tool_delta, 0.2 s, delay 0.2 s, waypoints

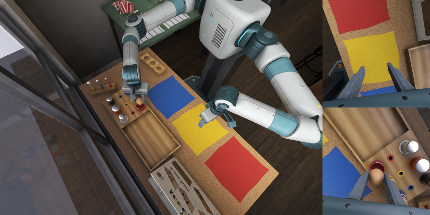R -133 786 414, 0 100 0, -100 0 10, 43. L 230 726 258, 0 100 1, -85 0 -52, 66. Base. Camera 892, 0 91 42, 100 1 0

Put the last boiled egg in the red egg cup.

R506503524500500500498 L500500500 B500500500
